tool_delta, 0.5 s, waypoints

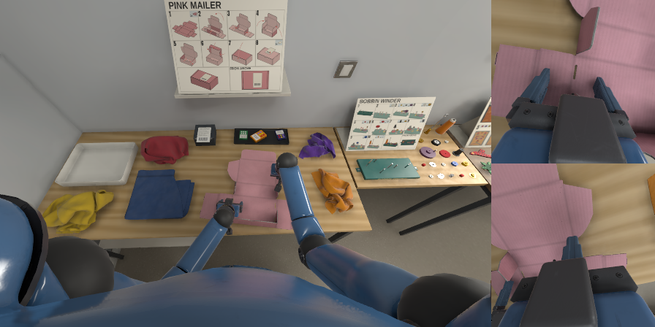R 162 815 471, 3 96 29, 99 1 -11, 0. L -69 898 362, 7 80 59, 99 0 -11, 87. Base. Camera 918, 0 83 56, 100 0 0

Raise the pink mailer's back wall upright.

R487503537500500500501 L489497511500499500500 B500500500
